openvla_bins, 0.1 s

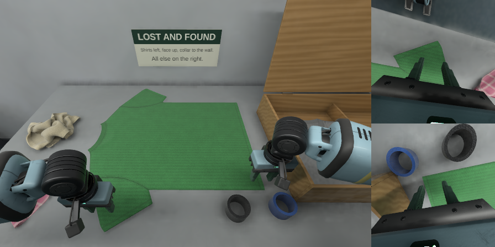R 245 173 553, 0 69 72, -100 1 -1, 44. L -243 244 495, -1 70 72, -100 0 -1, 44. Base. Head 0 46. Camera 607, 0 -70 -72

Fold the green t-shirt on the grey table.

128 137 138 128 128 128 102 128 140 135 128 128 128 103 128 128 128 128 128
